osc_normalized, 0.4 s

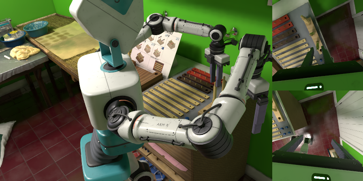R 439 -301 319, 0 0 -100, 0 -100 0, 128. L 559 105 182, 0 0 -100, 15 -99 0, 34. Base. Camera 1 -882 923, 13 82 -56, 96 -24 -13

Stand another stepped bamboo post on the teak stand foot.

[0.000, 0.000, 0.000, 0.000, 0.000, 0.000, -1.00, 0.000, 0.000, -0.358, 0.000, 0.000, 0.000, 0.47, 0.000, 0.000, 0.000]
